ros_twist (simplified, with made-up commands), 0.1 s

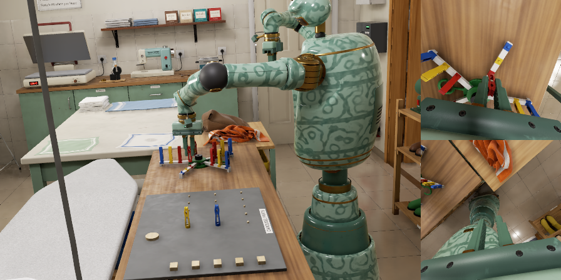R 299 -159 328, 0 0 -100, 0 -100 0, 21. L 485 291 77, 0 2 -100, 95 32 0, 12. Base. Camera -371 1798 598, 44 -86 -27, -90 -44 -7

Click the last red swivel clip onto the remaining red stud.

right_twist: {linear: {x: 0.000, y: 0.000, z: 0.000}, angular: {x: 0.00, y: 0.00, z: 0.00}}
right_gripper: {position: 0.021}
left_twist: {linear: {x: 0.006, y: -0.003, z: -0.018}, angular: {x: 0.00, y: 0.00, z: 0.00}}
left_gripper: {position: 0.000}
cmd_vel: {linear: {x: 0.000, y: 0.000}, angular: {z: 0.00}}
